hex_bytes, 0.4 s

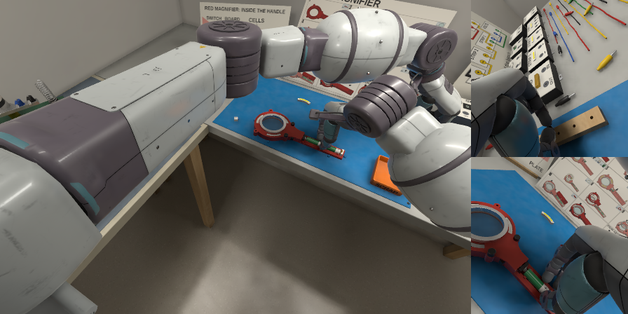R 257 476 413, 1 100 -1, 23 1 97, 12, tips 21 44 152, 30 77 155, 6 75 154. L 535 461 465, 6 98 17, -93 0 36, 0, tips 25 -44 133, 27 -70 136, 9 -55 82. Base. Camera 501, 0 80 60, 100 0 0

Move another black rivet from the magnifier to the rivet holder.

800800800800800800ED980080080080080080080080080082F7F183A800800800FEB7F17FF8078008008008007FF80D800800800
